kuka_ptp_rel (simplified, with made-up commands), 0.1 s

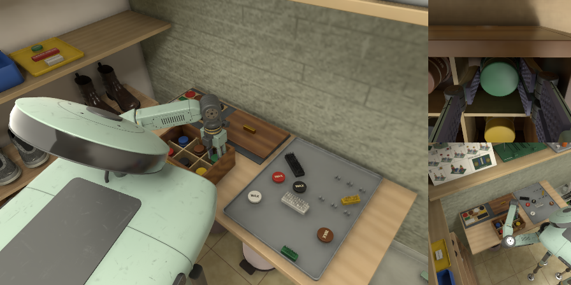R joints -70 106 73 126 67 93 -43, 588 23 52, 0 0 -100, -27 -96 0, 46. Torso joints 593. Base. Camera -90 -350 864, 64 35 -69, 41 -91 -8

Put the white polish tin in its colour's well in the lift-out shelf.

PTP_REL {A1 0.02, A2 0.95, A3 -1.59, A4 -1.17, A5 -1.60, A6 1.09, A7 0.41}
